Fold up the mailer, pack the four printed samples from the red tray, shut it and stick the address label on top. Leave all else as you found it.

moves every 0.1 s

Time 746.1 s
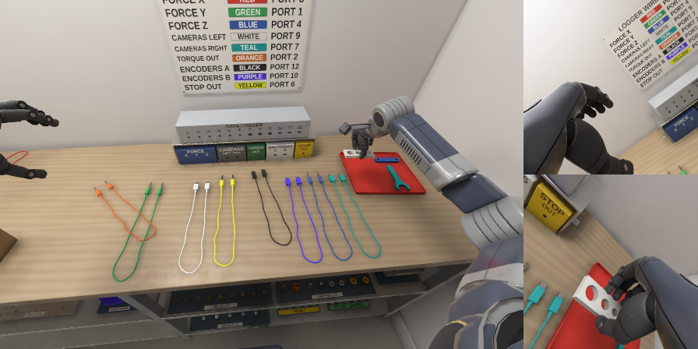C544 R583608393521598501497499600031t515524624i521571626m504570625r488564622l472566609e605574297 L402552326506576564493565424079t515501624i521406626m504406625r487406622l473406607e380566205 E495544

R443502467499497500500e500506498
R443502467499497500500
R442502467499497500500
R442502467499497501500t500514497i500490498m500496500r500499500
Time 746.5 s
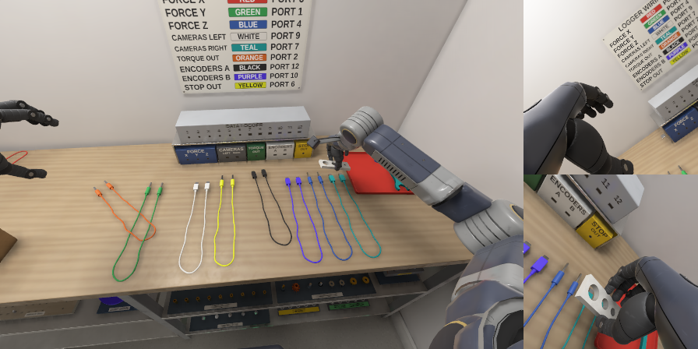C544 R558609379521598502493500600030t515525624i521571626m504568625r488564622l472566609e604577297 L402552326506576564493565424079t515501624i521406626m504406625r487406622l473406607e380566205 E495544

R443502468499496501500e485503513
R443502467499496500500e484500515
R443501467500497500500e478500519
R444502468500497500500e474501520
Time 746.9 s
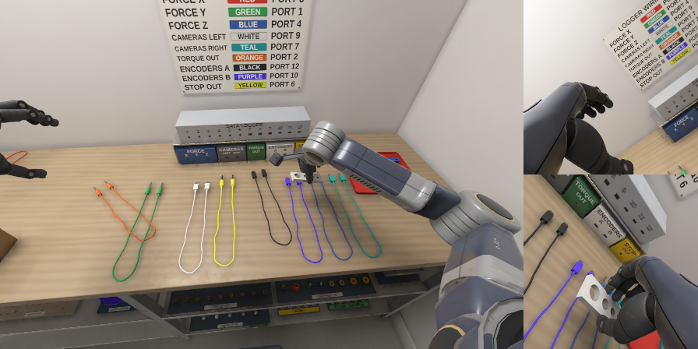C544 R533610365521598503488499599029t514525624i521571626m504568626r488563622l472566609e597578303 L402552326506576564493565424079t515501624i521406626m504406625r487406622l473406607e380566205 E495544

R444501468499497500500e468501522
R444501467499497500500e463500522
R444501467500497500500e459500521
R445501468500497500500e455499519
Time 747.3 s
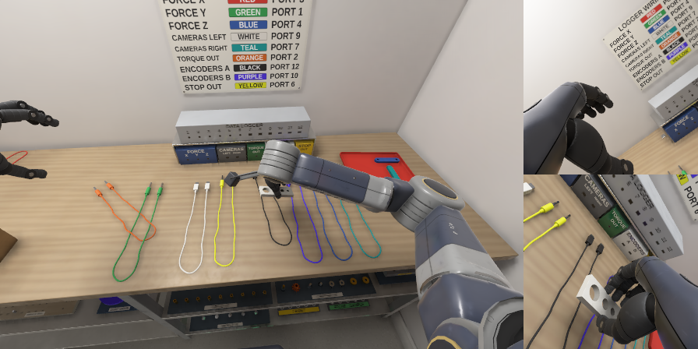C544 R508611351521598504484500599029t514525624i521571626m504568626r488563622l472566609e581578313 L402553326506576564493565424079t515501624i521406626m504406625r487406622l473406607e380566205 E495544

R445502467499497500500e451499517
R445501467500497501500t502513497m500496498e448499513
R444501468500497501500e445499509
R444501468500496500500e442498504
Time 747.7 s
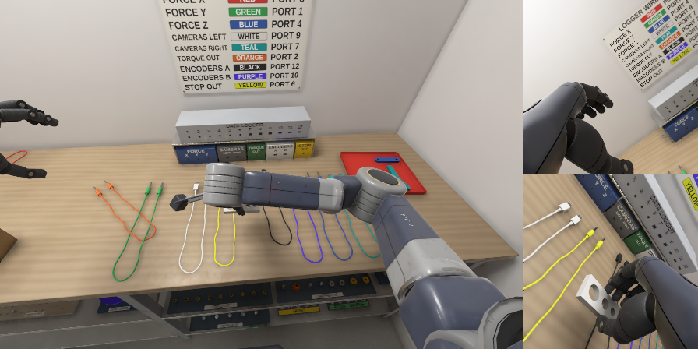C544 R483611337520598504479500598029t515525624i521571626m504568625r488563622l472566609e558578319 L402552326506576564493565424079t515501624i521406626m504406625r487406622l473406607e380565205 E495544

R445501468500496500500e442497499
R446501467500497501500e444495495
R446501467500497501500
R445501468500497500500
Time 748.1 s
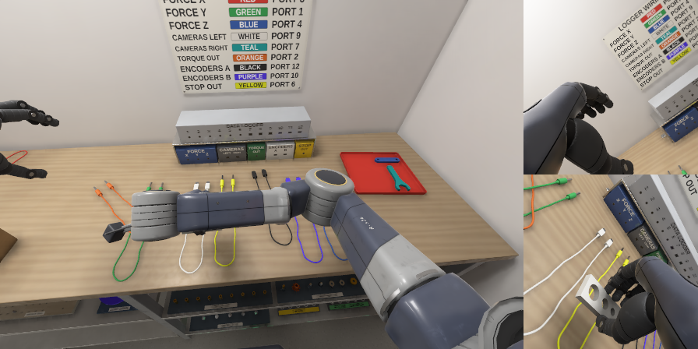C544 R461612324520598505475500597029t515525624i521571626m504568625r488563622l472566609e533576316 L402552326506576564493565424079t515501624i521406626m504406625r487406622l473406607e380565205 E495544

R445501468500497500500
R449501469500497501500t501512497e451491478
R470500480t501513497i499489497e470493485
R491499493m501496499
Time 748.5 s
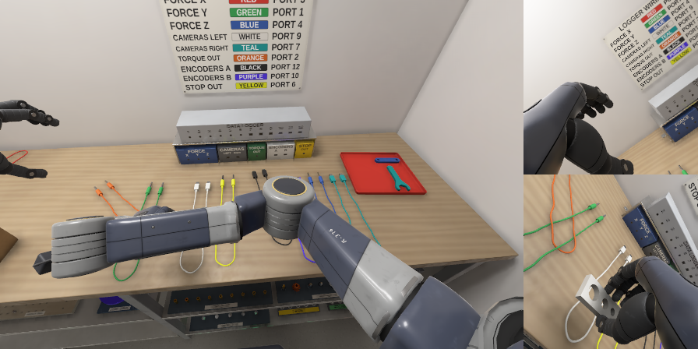C544 R441613313520598506471500596029t515525624i521571626m504568625r488563622l472566609e513573308 L402553326506576564494565424079t515501624i521406626m504406625r487406622l473406607e381565205 E495544

Rt501511498i499491498
Rt501509498i499492498m500497499
hold
hold
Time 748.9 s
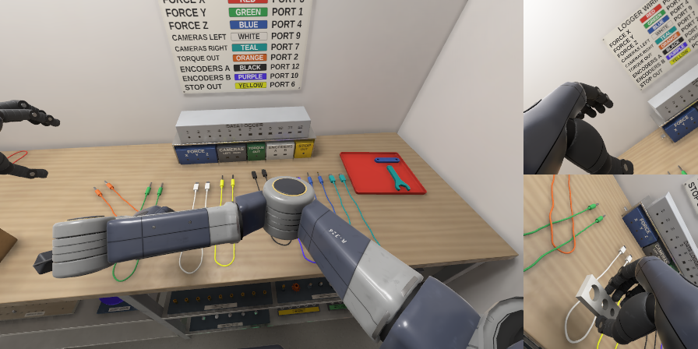C544 R441613313520598506471500596030t515524624i520570625m504567625r488563622l472566609e513574308 L402553326506576564493564424079t515501624i521406626m504406625r487406622l473406607e380565205 E495544

Rm501498500 B500501500
B500505500
B500510500
B499515500
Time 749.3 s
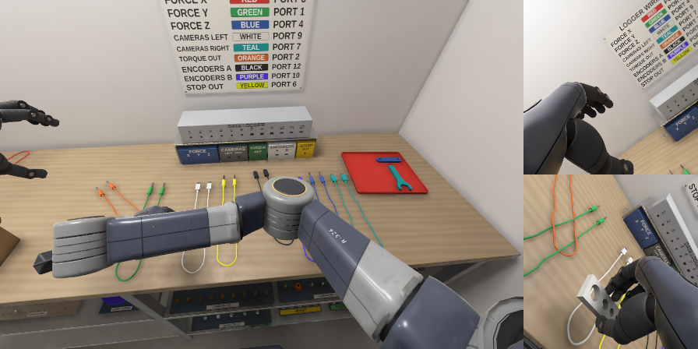C544 R440613313519598506471500596030t515524624i520570625m505567625r488563622l472566609e512574308 L402552326505576564493565424079t515501624i521406626m504406625r487406622l473406607e380566205 E495544

B499520500
B499525500
B499530500
B498534500
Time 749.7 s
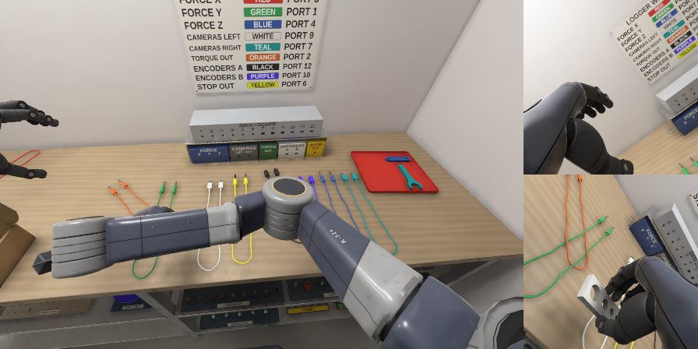C544 R440613313519598506471500596030t515524624i520570625m505567625r488563622l472566609e514574308 L402552326505576564493565424079t515501624i521406626m504406625r487406622l473406607e382566205 E495544

B498538500
B498542500
B498545500
B498549500
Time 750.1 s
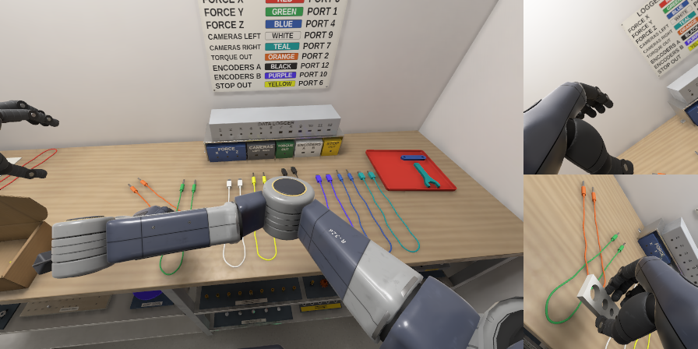C544 R440613313520598506471500596030t515524624i520570625m505567625r488563622l472566609e515574308 L402552326506576564493565424079t515501624i521406626m504406625r487406622l473406607e383566206 E495544

B498552500
B497555500
B497557500
B497559500
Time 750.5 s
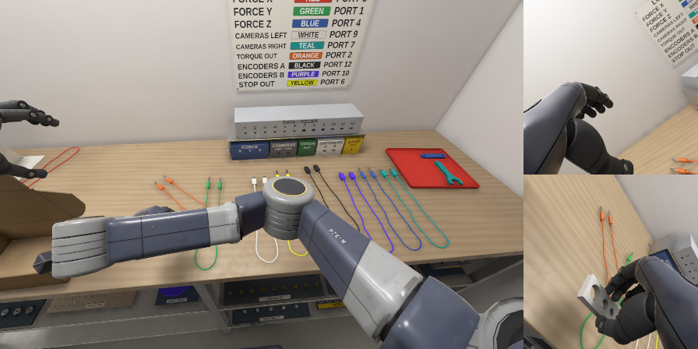C544 R441613313520598506471500596030t515524624i520570625m505567625r488563622l472566609e516574309 L402553326506576564493565424079t515501624i521406626m504406625r487406622l473406607e383566206 E495544

B498560500
B498561500
B497561500
B497562500
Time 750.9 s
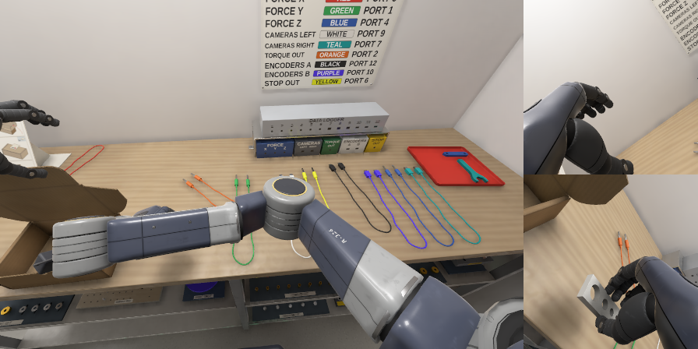C544 R441613313520598506471500596030t515524624i520570625m505567625r488563622l472566609e513574308 L402553326506576564493564424079t515501624i521406626m504406625r487406622l473406607e380565205 E495544

B497562500
B497561500
B497560500
B498558500
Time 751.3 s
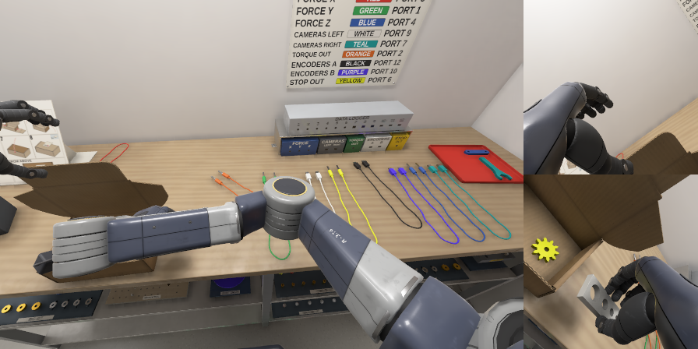C544 R441613313520598506471500596030t515524624i520570625m505567625r488563622l472566609e516574309 L402553326506576564493565424079t515501624i521406626m504406625r487406622l473406607e384565206 E495544

B498556500
B498554500
B497552500
B497548500
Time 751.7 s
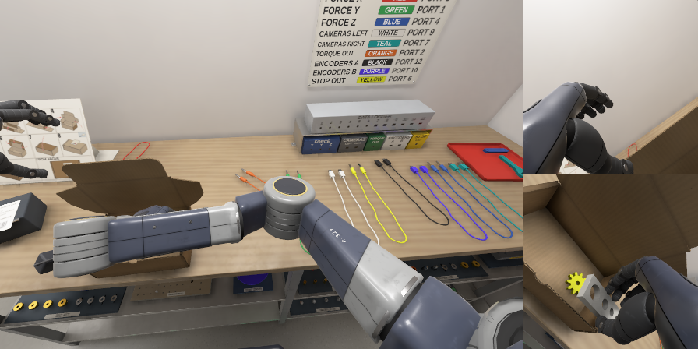C544 R441613313520598506471500596030t515524624i520570625m505567625r488563622l472566609e513574308 L402553326506576564493564424079t515501624i521406626m504406625r487406622l473406607e381565205 E495544

B498544500
B499541500
B498537500
B498533500
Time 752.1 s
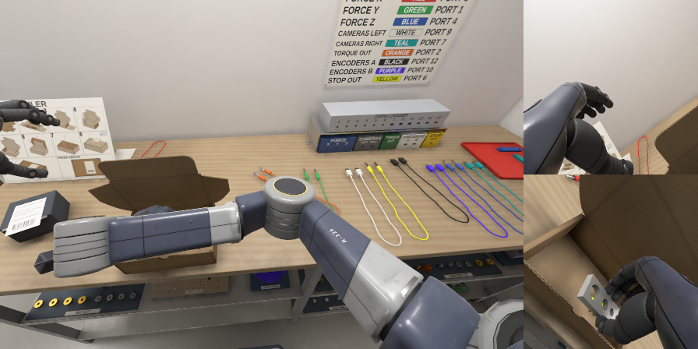C544 R441613313520598506471500596030t515524624i520570625m505567625r488563622l472566609e515574308 L402553326506576564493564424079t515501624i521406626m504406625r487406622l473406607e383565206 E495544

B499528500
B499524500
B499519500
B499514500
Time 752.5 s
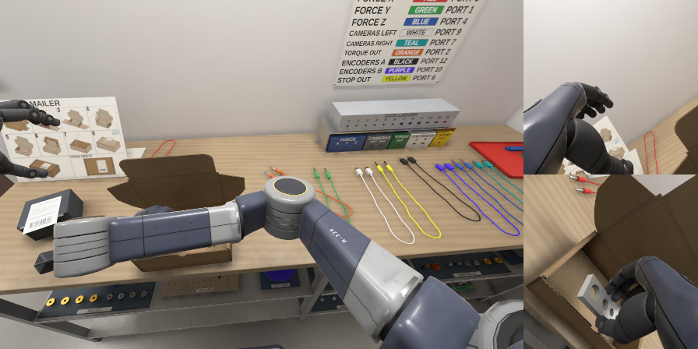C544 R441613313520598506471500596030t515524624i520570625m505567625r488563622l472566609e514574308 L402553326506576564493565424079t515501624i521406626m504406625r487406622l473406607e381565205 E495544

B500508500
B500504500
hold
hold
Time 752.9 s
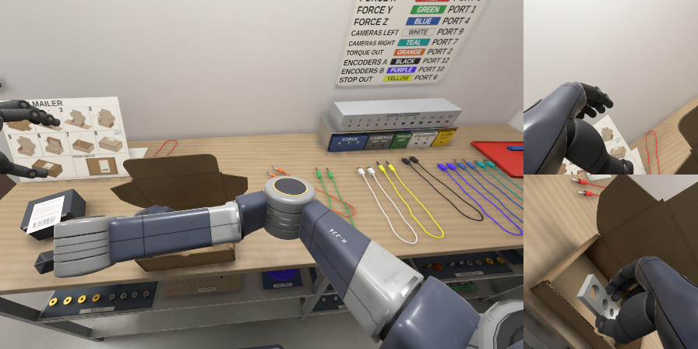C544 R441613313520598506471500596030t515524624i520570625m505567625r488563622l472566609e513574308 L402552326506576564493565424079t515501624i521406626m504406625r487406622l473406607e380565205 E495544

hold
hold
R502509513500499500500
R504519527500498500500
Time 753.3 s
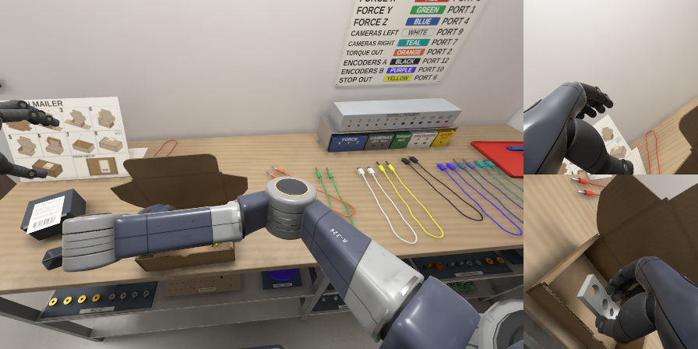C544 R441614315520598506471500596030t515524624i520570625m505567625r488563622l472566609e514574309 L402553326506576564493565424079t515501624i521406626m504406625r487406622l473406607e380565206 E495544

R504526525500498500500
R503530515t502512497i500491498m499498499
R501532507t502514497e503512498
R500531504i500490498m500497499
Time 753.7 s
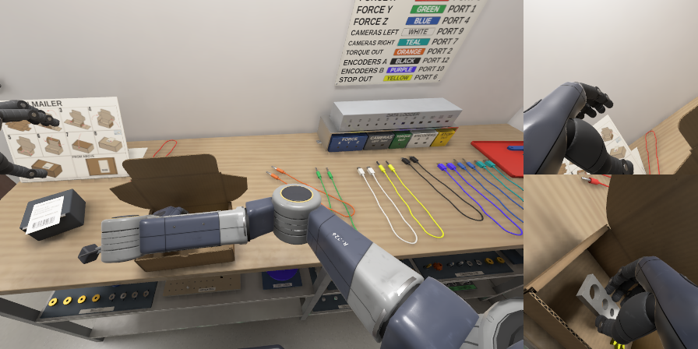C544 R442628323520598506469501595029t516524624i520570625m504567625r488563622l472566609e517580309 L402552326506576564493564424079t515501624i521406626m504406625r487406622l473406607e380565205 E495544

R500527503t501514497
R501522502
R501517500
R501512499
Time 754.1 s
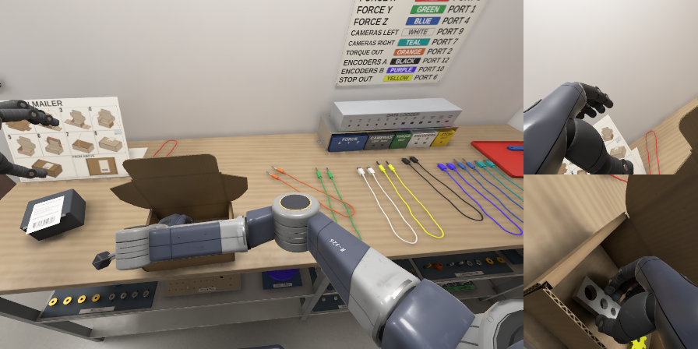C544 R441638325520598506469500595028t516525624i520569625m504567625r488563622l472566609e518585308 L402552326506576564493565424079t515501624i521406626m504406625r487406622l473406607e380565205 E495544

R501506499
hold
hold
hold
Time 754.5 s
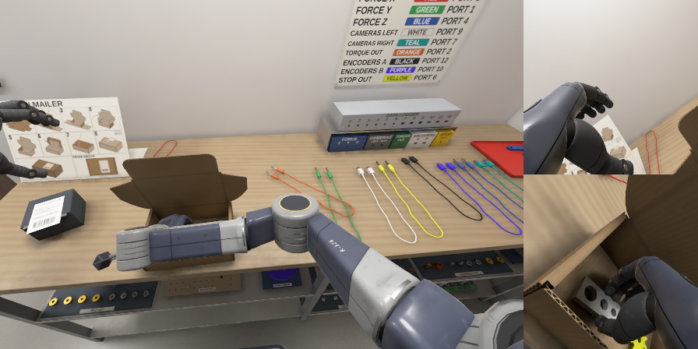C544 R441638325519598507469499595029t516524624i520569625m504567625r488563622l472566609e518585308 L402552326506576564493565424079t515501624i521406626m504406625r487406622l473406607e380566206 E495544

R502505498t500510498i500494499m500498500
R502505498t500504499i500498499m500499500
Rt500499500i500501500m500501500r500501500l500501500
Rt500498500i500502500m500503500r500503500l500503500
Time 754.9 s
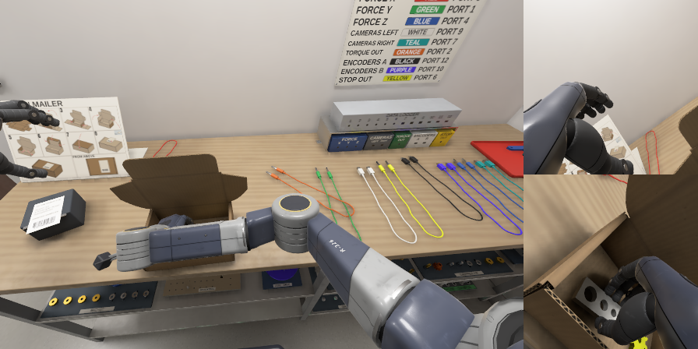C544 R441639325519598507469499595031t515522624i520570625m504567624r488564622l472566609e518585308 L402552326506576564493565424079t515501624i521406626m504406625r487406622l473406607e380565206 E495544

Rt500498500i500504501m500505501r500504500l500504500
Rt500497499i500504500m500506501r500505500l500505500
Rt500494500i500509501m500509501r500511500l500512500
Rt500495500i501510500m500506500r500511500
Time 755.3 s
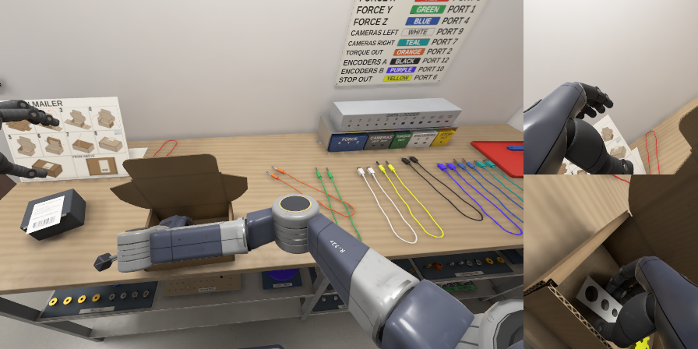C544 R441639324519598507469500595039t515518624i520572625m504574625r487570622l472573609e518585308 L402552326506576564493565424079t515501624i521406626m504406625r487406622l473406607e380565206 E495544

Rt500498500i501511500
Ri502510500m500501500
hold
Ri501506501
hold
R501500500i501505501
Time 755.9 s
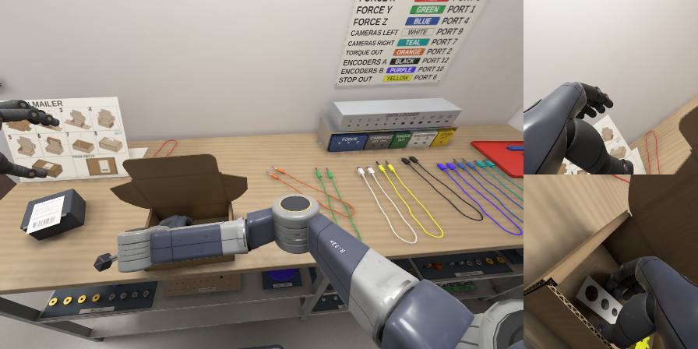C544 R441639324519598507469500595047t515516624i521579625m504578625r487578622l472580609e518585308 L402552326506576564493565424079t515501624i521406626m504406625r487406622l473406607e380565206 E495544

R501497500
R501486498
R502472496i500498500e498486505
R502461495i499494500e497480506
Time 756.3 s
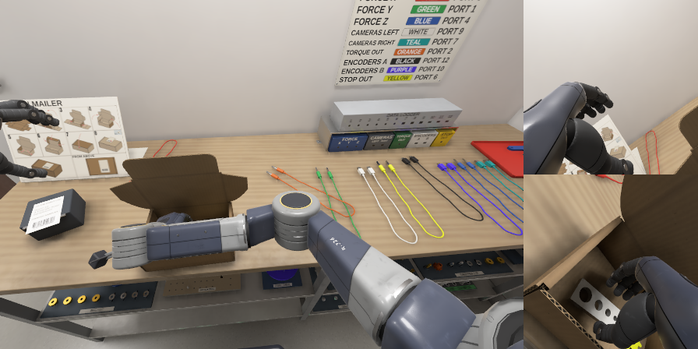C544 R441635324519598506469500595049t515516624i522584626m504578625r487578622l472580609e518582308 L402552326506576564493565424079t515501624i521406626m504406625r487406622l473406607e380565205 E495544

R504457494e498479506
R510460495
R519467498
R533476502
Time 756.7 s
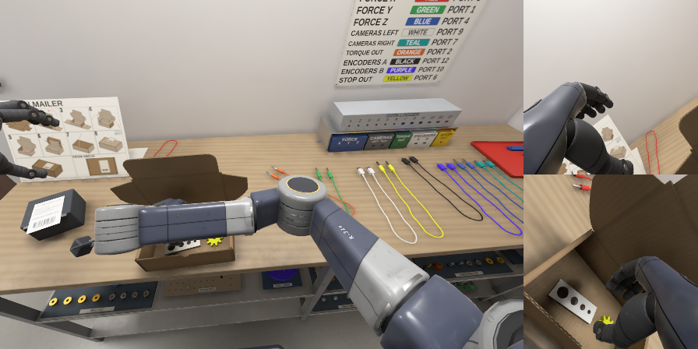C544 R446617322519598506469500595046t515516624i521578626m504578625r487578622l472580609e521576312 L402553326506576564493565424079t515501624i521406626m504406625r487406622l473406607e380565205 E495544

R545484504
R555492506e546504514
R561497507e555505512
R563499507e558507507
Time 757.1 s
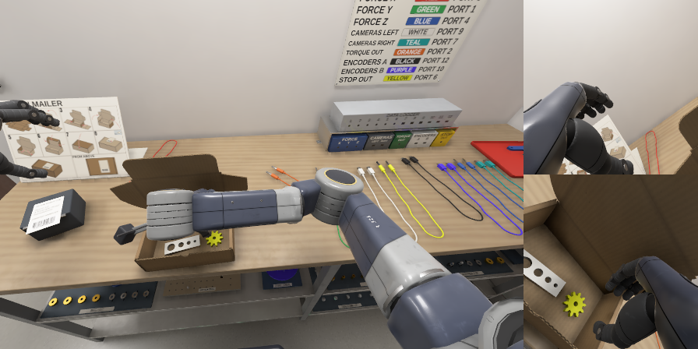C544 R465612325519598507469500595046t515516624i521578626m504578625r487578622l472580609e541577318 L402553326506576564493565424079t515501624i521406626m504406625r487406622l473406607e380565205 E495544

R562499507e558507501
R562499507e561506496
R563498507e564504490
R563498507
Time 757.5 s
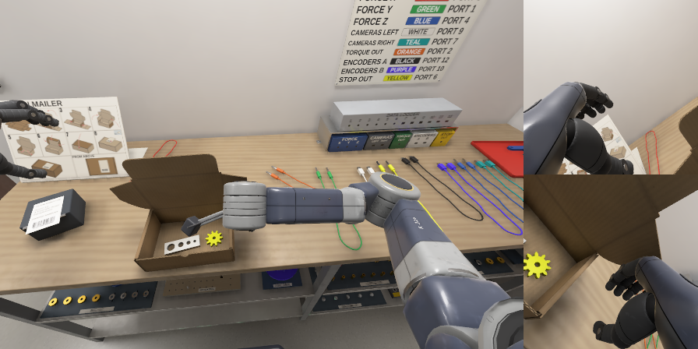C544 R492611328519598507469500595046t515516624i521578626m504578625r487578622l472580609e568580316 L402552326506576564493565424079t515501624i521406626m504406625r487406622l473406607e380566205 E495544

R558498507
R536499504
hold
hold
